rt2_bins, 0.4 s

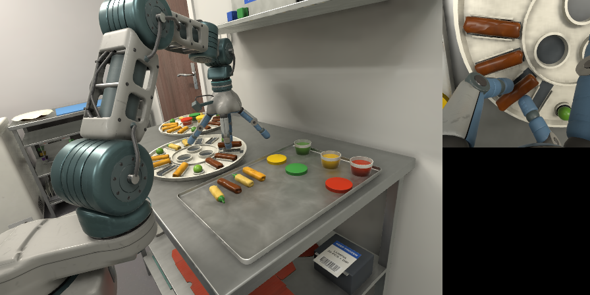R 587 143 47, -1 0 -100, 64 77 -1, 17, tips 0 -18 158, 120 0 142, 0 18 157, -117 0 144. Base. Camera 187 -472 320, 48 80 -37, 82 -56 -14

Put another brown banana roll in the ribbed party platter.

0 129 129 127 128 128 128 233 128 128 128 128 128 128 128 128 128 128 128 128 128 128 128
